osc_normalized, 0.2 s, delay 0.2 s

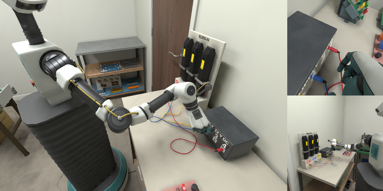R 410 -676 105, 38 3 -92, -42 -89 -21, 29, tips 16 16 107, 16 78 108, 7 43 74, -10 40 66, -22 39 60. Base. Camera -114 -837 660, 54 60 -59, 72 -69 -3

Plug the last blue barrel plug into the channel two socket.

[-0.038, 0.022, 0.101, 0.023, 0.055, -0.006, 0.39, 0.000, 0.000, 0.000, 0.000, 0.000, 0.000, 0.000, 0.000, 0.000, 0.000, 0.000, 0.000, 0.000, 0.000, 0.000, 0.000, 0.000, 0.000]
